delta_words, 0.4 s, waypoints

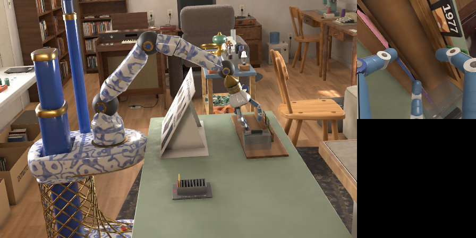R 262 655 1840, 38 92 1, 48 -19 -86, 66, tips 0 -41 147, 35 21 147, -36 21 147. Base. Camera 721, -2 32 95, 100 6 0

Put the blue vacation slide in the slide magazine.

R right 0 tipaway 0 close 4t500503500i497498500m502498500 B500500500
